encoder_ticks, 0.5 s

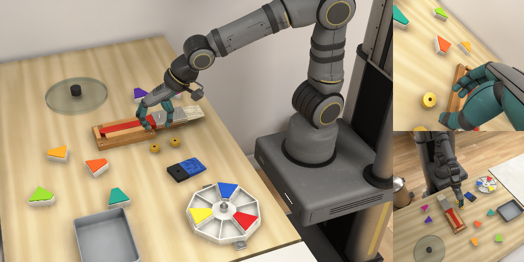R joints -6 -6 -17 119 -8 31 10, 464 -76 73, -1 1 -100, 96 -27 -1, 36, tips 13 15 104, 18 64 106, 3 63 105. Torso joints 349. Base. Camera 716 878 843, -27 -73 -63, -94 35 0
1983,1981,1860,3401,1957,2398,2165,36,13,15,104,18,64,106,3,63,105,349,0,0,2048

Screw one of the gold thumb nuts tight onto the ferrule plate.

1939,2033,1781,3398,2261,2363,1719,37,13,14,104,18,63,106,3,64,105,349,0,0,2048
